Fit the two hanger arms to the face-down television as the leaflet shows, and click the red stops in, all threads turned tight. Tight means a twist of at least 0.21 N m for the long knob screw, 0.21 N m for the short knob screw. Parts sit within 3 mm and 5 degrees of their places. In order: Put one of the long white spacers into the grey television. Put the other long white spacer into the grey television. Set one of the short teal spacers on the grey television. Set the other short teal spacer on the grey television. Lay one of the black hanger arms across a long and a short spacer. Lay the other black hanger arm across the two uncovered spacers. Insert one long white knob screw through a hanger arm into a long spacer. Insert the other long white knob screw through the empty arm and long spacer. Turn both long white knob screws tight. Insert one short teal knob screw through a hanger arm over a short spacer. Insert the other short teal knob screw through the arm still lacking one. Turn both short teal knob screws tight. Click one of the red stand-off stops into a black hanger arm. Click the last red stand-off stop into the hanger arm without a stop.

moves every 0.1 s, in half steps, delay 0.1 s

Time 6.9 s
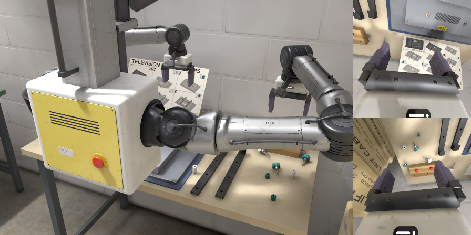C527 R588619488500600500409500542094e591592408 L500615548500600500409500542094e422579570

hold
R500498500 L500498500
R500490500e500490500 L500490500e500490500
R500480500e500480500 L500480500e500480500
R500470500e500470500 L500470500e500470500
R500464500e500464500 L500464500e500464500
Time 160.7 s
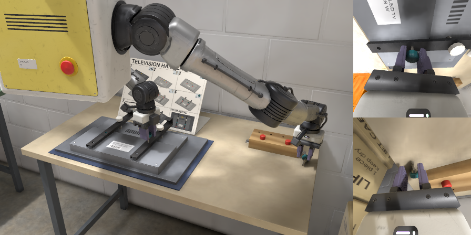C527 R617674507500600500417500556026e564595453 L470661523500600500562500579027e411575561

L500510500
L500512500
L500512500e492518495
Le490516497
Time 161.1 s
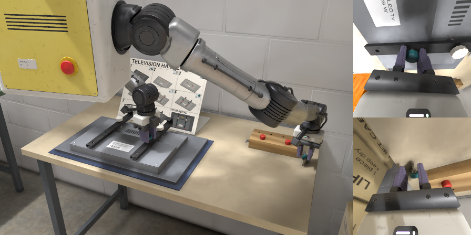C527 R617674507500600500417500556026e564595453 L470664523500600500562500578028e410577561

L500502500
hold
hold
L500502502500500500521
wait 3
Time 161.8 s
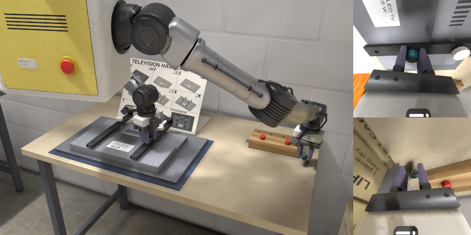C527 R617674507500600500417500556026e564595453 L470664523500600500562500578027e410578560

hold
hold
hold
hold
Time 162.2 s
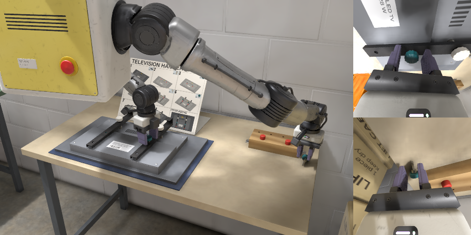C527 R617674507500600500417500556026e564595453 L470665523500600500562500578048e410578560

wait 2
R500512498
R500526498
R498536500
R498540500
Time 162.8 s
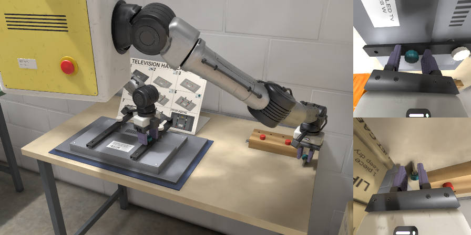C527 R617676507500600500417500556026e563596455 L470664523500600500562500578048e409578560

R500532500
R500522500
R500510500
R500504500
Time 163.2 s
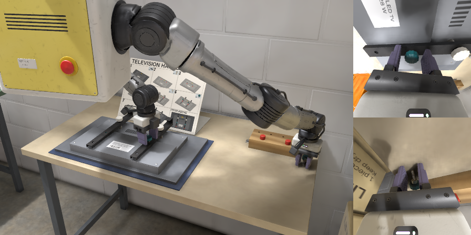C527 R617683507500600500417500556026e561599460 L470664523500600500562500578048e409578560

hold
hold
R500500500500500500474
hold
hold
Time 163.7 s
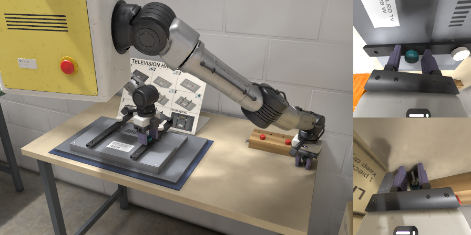C527 R617684507500600500417500556023e561600461 L470664523500600500562500578048e409578560

hold
hold
hold
hold
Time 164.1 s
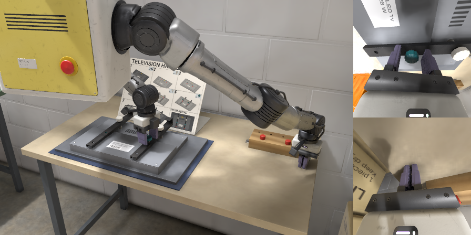C527 R617684507500600500417500556004e561600461 L470664523500600500562500578048e409578560

hold
R500476500 L500480500
R500450500 L500454500
R500422500 L500428500500496500500
R494404502 L498410502500492502500
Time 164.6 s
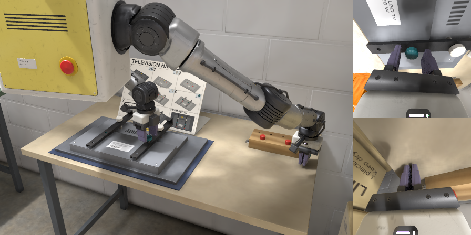C527 R617677507501600500417501556004e564595453 L470658523500600500562500579048e408572563

R486394505502496500500 L493400508502482502500e490434523
R475396506504492500500 L487404513504468504500
R453406510504488498500 L479426518503454508500
R433422517506484498500 L474452520503442512500
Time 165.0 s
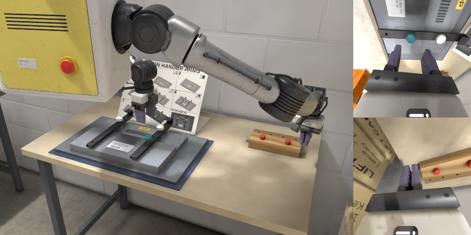C527 R613654508502600501415501553004e570581440 L468637525498600502546500589048e405560568

R410454521508478499500 L472478522503436512500
R398482526510474497500 L472492522503436512500
R392498526510472497500 L470500522501438514500e479502506
R392500528512472497500 L472502520499438514500e475502508
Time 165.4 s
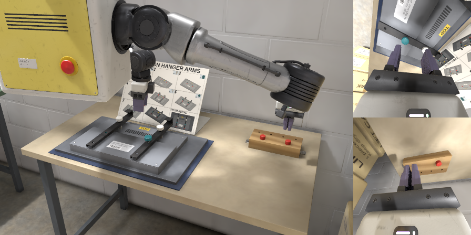C527 R593645513504600508407501538004e571575433 L462632530488599500500500600048e400560569

R392500528512472497500 L474500520497438512500e469508508
R392500526512472499500 L474500520495438510500e465510507
R390500528512472499500 L472500520495436512500
R392500528512474501500 L475500518493438512500
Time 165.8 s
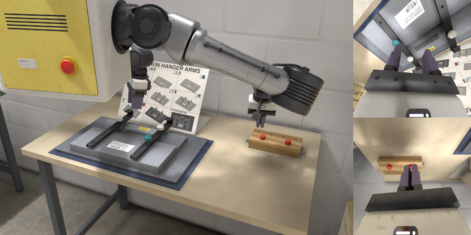C527 R569645519504598518401501517004e570579432 L456632535481598490454500589048e393562571

R392500526512474501500 L477500518491438509500
R392500526512472501500 L476500520491438507500
R392500526512472501500 L475500518491438507500
R392500526512472501500 L477500518490438505500e446508504
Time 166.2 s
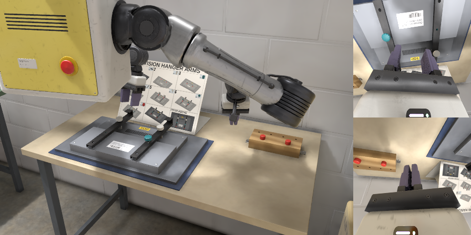C527 R545645525499596527400500496004e565589435 L451632539483595475418500557048e382565572

R392500526512474501500 L479500518490438503500
R392498526512474503500 L478498520490438503500
R390500526510472503500 L478498520488438503500
R390500526510472505500 L480500521488438501500
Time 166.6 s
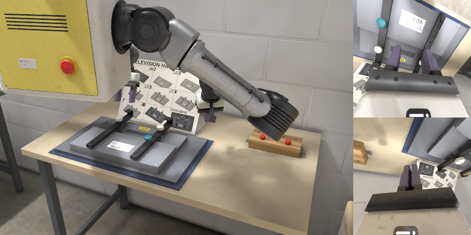C527 R521645531492594534403501476004e558602442 L446632543495592462401500513048e369567573

R390498526512474505500 L480500521488438499500
R392498524512474505500 L482498521488438497500e431508489
R392500524510472505500 L482500523488436495500e431504487
R390500526510472507500 L482500523488438493500
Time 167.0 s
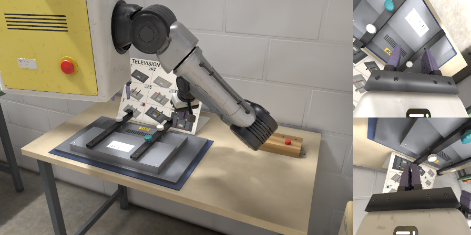C527 R497645537482590539410500457004e548614452 L442632548516588456406500465048e354569570

R390500526510472507500 L482498523490440493500
R390498524510474507500 L482498523492442493500
R390498524509474509500 L487500519494454494500
R392498522509472509500 L491500511496470496500
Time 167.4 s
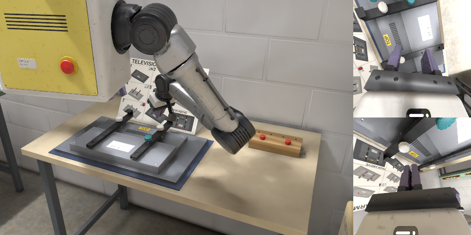C527 R472645543469586540421500439004e535623463 L438631553539584462431500428048e340571566

R394498522509472509500e436530545 L496500506498486498500
R400498520507476509500e436526545 L500500502
R419498516506480506500
R445498512504486504500
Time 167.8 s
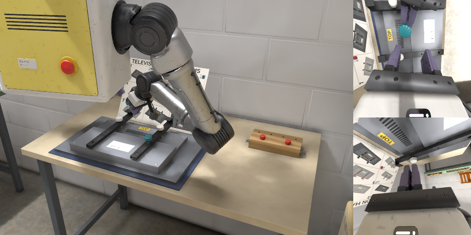C527 R449644548456581538434500424004e523628473 L437631554544583465438500421048e338572565

R475500506
hold
R500500498
hold
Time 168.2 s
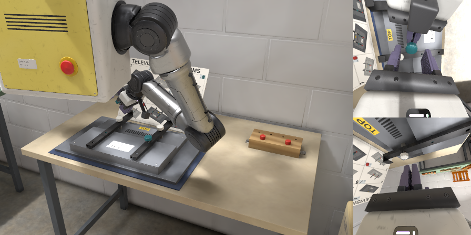C527 R444644549453580537438500422004e521629475 L437631554544583465438500422048e338572565

L500502500
L508514497
L515528491498500498500
L517528489
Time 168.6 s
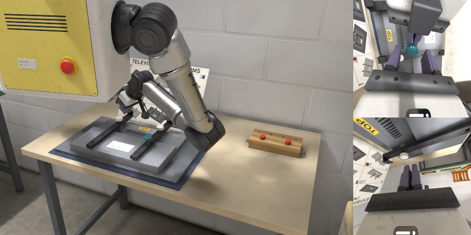C527 R444644549453580537438500422004e521629475 L439634553544582465438500422048e340574565

L513522491
L506512494e510502503
L502504500
hold
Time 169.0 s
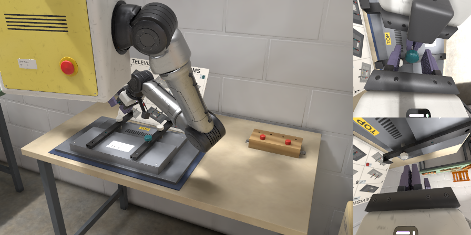C527 R444644549453580537438500422004e521629475 L441638552545582465438500422048e342576565

hold
L500500500500500500460
L500500500500500500460
L500500500500500500460
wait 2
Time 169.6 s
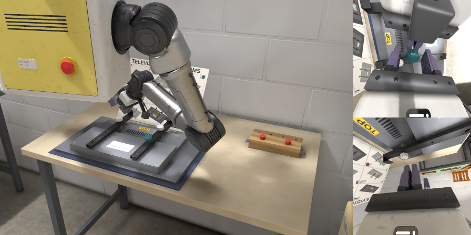C527 R444644549453580537438500422004e521629475 L441637552545582465438500422046e342575565

L500500500500500500460
L500500500500500500467
R500500500
hold
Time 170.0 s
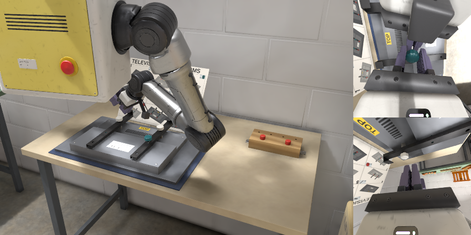C527 R444644549453580537438500422004e521629475 L441638552545582465438500422027e342575565

hold
R500500500500498500522
hold
hold
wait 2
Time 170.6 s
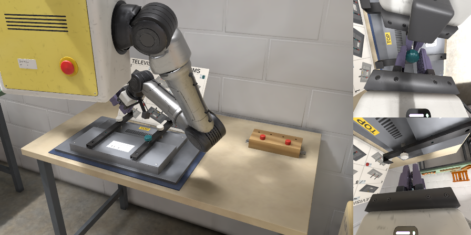C527 R444644549453580537438500421017e521629475 L441638552545582465438500422027e342575565

hold
hold
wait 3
R511482493500500500522
R523468482500498498500 L498500500
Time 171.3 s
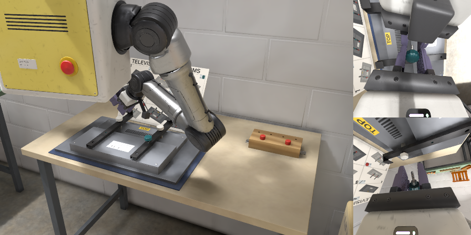C527 R444644549453580537438500421026e522628475 L441638552545582465438500422027e342575565

R541470463493486487500 L494506496504502506500
R552482448484472475500 L487512493509506513500
R554500446479462464500 L479516490517510517500
R550516448479456458500 L473520486520514522500
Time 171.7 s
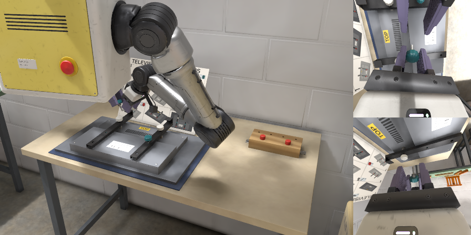C527 R454638540460588524450501413042e532622478 L439639551539586468436500423027e343574566

R548524450481452454500 L467524483522516526500
R548524452487450457500 L467526483524516526500
R541520461493446463500 L467524485524516524500
R533516468496442470500 L469524486524514524500
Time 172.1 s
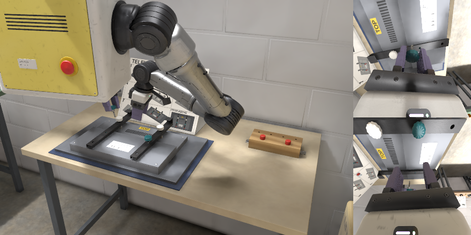C527 R464643529485599503485501401048e538616485 L432645548519596481427501432027e348572568

R522510480500440478500 L469528486524514524500e531498508
R515506485501438486500 L473532486525514520500e532502506
R511504491501434492500 L481536490517510513500
R504504496500434498500 L488538495510506507500
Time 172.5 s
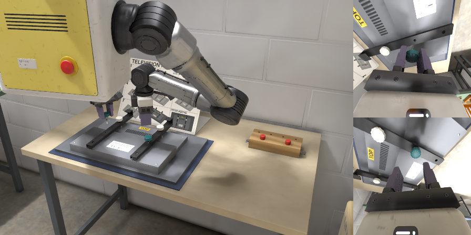C527 R469645525500600500532500405048e542610490 L425651545502600498420500440027e354573569

R502502498500434500500 L494524500504502504500
R502500498500434500500
R502500498500434500500 L502500500
R502502498500436500500
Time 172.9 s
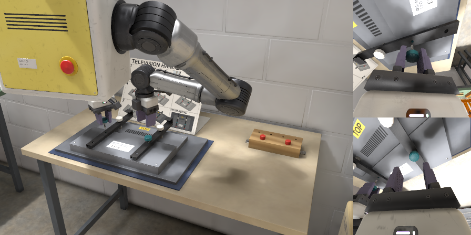C527 R470646524500600501574500433048e545604494 L424655544499600500419500441027e355575569

R502502498500436500500
R502502498500434500500e509482513
R502504498500434500500
R502508498500434500500
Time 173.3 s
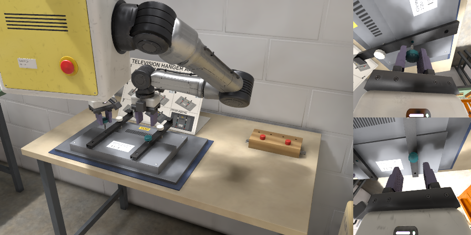C527 R470646524500600501597500477048e548600497 L425656544500600500419500441027e355575569

R502520498500436500500
R502534498500442500500
R500542498500460500500
R500540498500478500500
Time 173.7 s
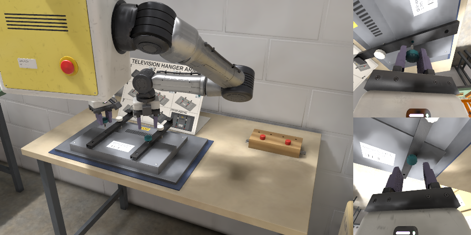C527 R471652523500600500598500522048e548598499 L424655544500600500419500441027e355575569

R500524498500490500500
R500508500
hold
hold
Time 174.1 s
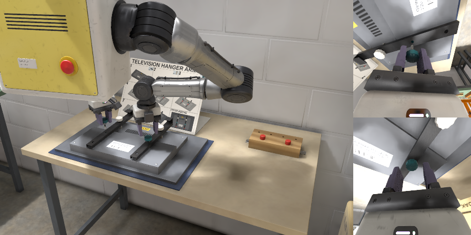C527 R470656523500600501596500528048e548598499 L424655544500600500419500441027e355575569

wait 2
L500502500
L500506498
L500510496
L502510496
L500512498
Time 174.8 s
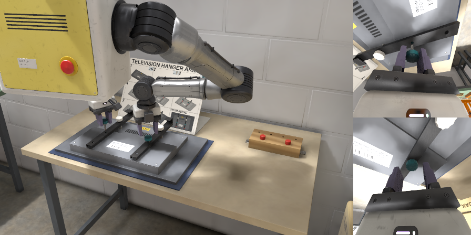C527 R470656523500600501596500528048e548598499 L425657544500600500419500441027e355576568

L500512500
L500510500
L500510500
L500512500
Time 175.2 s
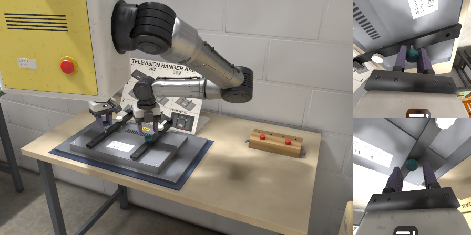C527 R470656523500600501596500528048e548598499 L425659544500600500419500441027e355578568

L500512500
L500512500
L500510500
L500510500
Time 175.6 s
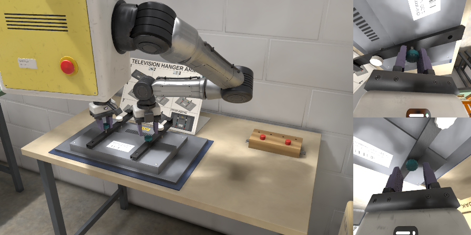C527 R470656523500600501596500528048e548598499 L425662544500600500419500441027e356579567

L500512500e504502500
L500510500e504502500
L500506500e502502500
hold
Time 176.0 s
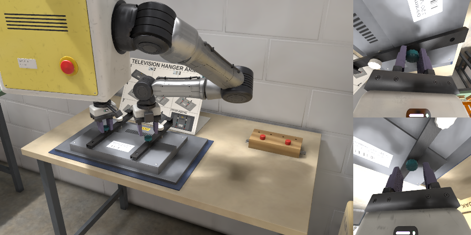C527 R470656523500600501596500528048e548599499 L425664544500600500419500441027e356580567

hold
hold
R500518498
R500536498498500500500
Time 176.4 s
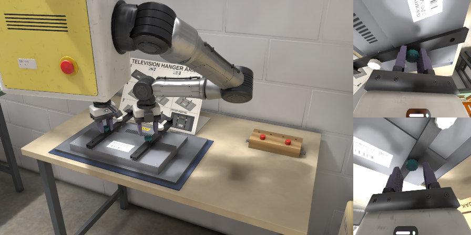C527 R470658523500600501596500528048e548599499 L425664544500600500419500441027e356580567

R500538498
R500530500
R500516500
hold
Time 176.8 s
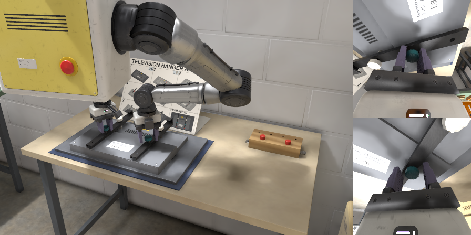C527 R470664523500600499596500528048e546601498 L425664544500600500419500441027e356580567

R502500500
hold
R502500500500500500460
R500500500500500500460
R500500500500500500460
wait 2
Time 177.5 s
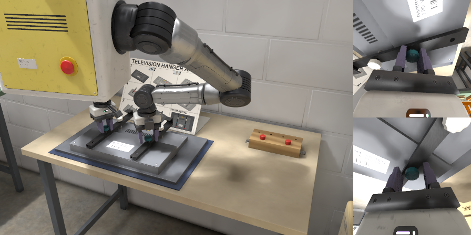C527 R470664523500600500596500528041e546601498 L425664544500600500419500441027e356580567

R500500500500500500460
hold
hold
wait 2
R500500500500504500500 L500502500500504500500
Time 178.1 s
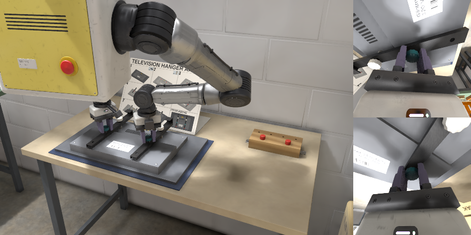C527 R470664523500600500596500528028e546601498 L425664544500600500419500441027e356580567

R500500500500520500500 L500502500500520500500
R500500500500540500500 L500502500500540500500
R500500500500570500500 L500502500500572500500e525470516
R502500500500598500500 L500502500500600500500
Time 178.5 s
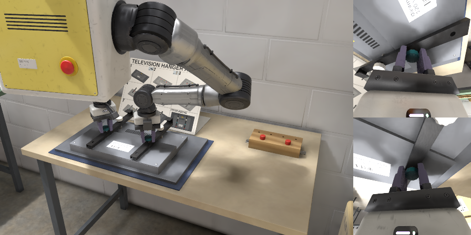C527 R470664523500600500600500506028e546603496 L425664544500600500408500460027e357579568

R502500500500610500500 L500502500500612500500e542452521
R502500500500612500500 L500502500500614500500
R502500502500610500500 L500502500500612500500
R502500500500608500500 L500502500500610500500e525474508
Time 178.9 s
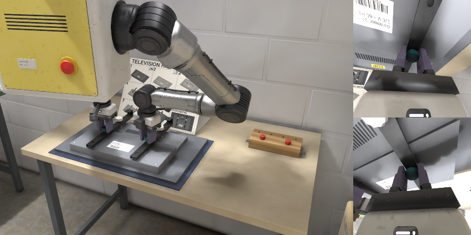C527 R470664523500600500565500424028e543612485 L425664544500600500414500551027e368567573

R502500500500606500500 L500502500500608500500e510490503
R502500500500606500500 L500502500500608500500e500500500
R502500500500606500500e468538451 L500502500500608500500e498502500
R502500500500606500500 L500502500500608500500e500500500
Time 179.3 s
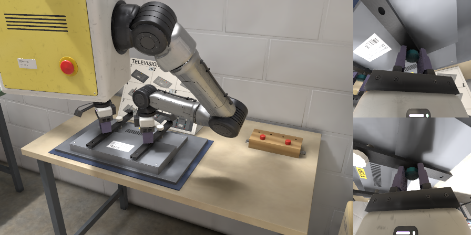C527 R470664523500600500489500401028e537620475 L425664544500600500479500598027e370565573

R502500500500606500500 L500502500500608500500e500500500
R502500500500606500500 L500502500500608500500e500500500
R502500500500606500500 L500502500500606500500e498502500
R502500500500606500500 L500502500500608500500e496502500
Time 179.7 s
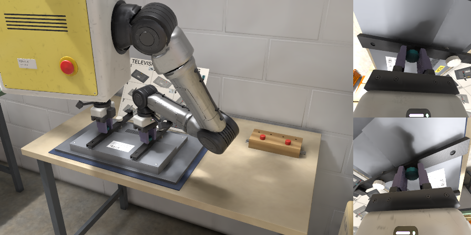C527 R470664523500600500420500439028e527627465 L425664544500600500557500582027e370565573

R502500500500606500500 L500502500500608500500e496502500
R502500500500606500500 L500500500500608500500e500500500
R502500500500606500500 L500500500500608500500e502498500
R502500500500606500500 L500500500500608500500e494502500
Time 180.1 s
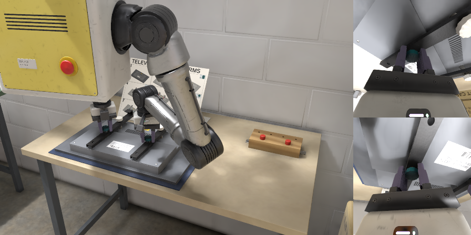C527 R470664523500600500401500515028e514634455 L425664544500600500599500514027e370565573

R502500500500606500500 L500500500500610500500e492508497
R502500500500606500500 L500500500500608500500e494508498
R502500500500604500500 L500500500500608500500e496502500
R502500500500592500500 L500500500500608500500e496502500
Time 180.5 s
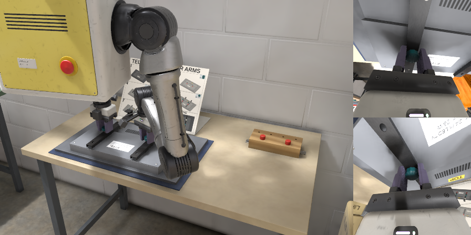C527 R470664523500600500443500582028e495637447 L425664544500600500577500437027e369566573

R502500500500574500500 L500500500500606500500e500500500
R502500500500542500500 L502500500500598500500e490510497
R502500500500514500500 L502500500500582500500e488514495
L502500500500546500500
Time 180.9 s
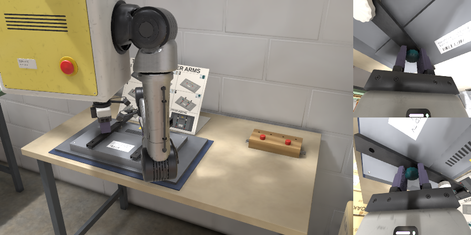C527 R470664523500600500475500597028e486637445 L425664544500600500523500403027e368567573

hold
L502500500500502500500
hold
R502500500500500500500
hold
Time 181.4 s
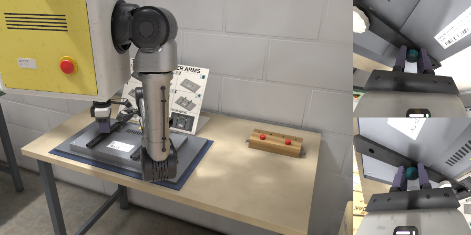C527 R470664523500600500476500597028e485637445 L425664544500600500510500400027e368567572

hold
hold
R502500500500498500510 L502500500500500500510
R502500500500498500509 L502500500500500500509
hold
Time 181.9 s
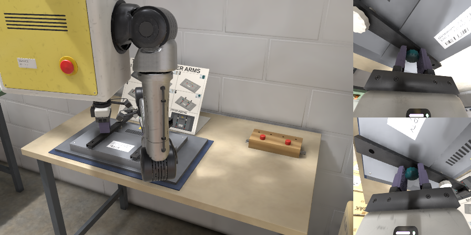C527 R470664523500600500477500597032e485637445 L425664544500600500510500400033e368567572

hold
hold
hold
R498500500500496500500 L500500500500498500500
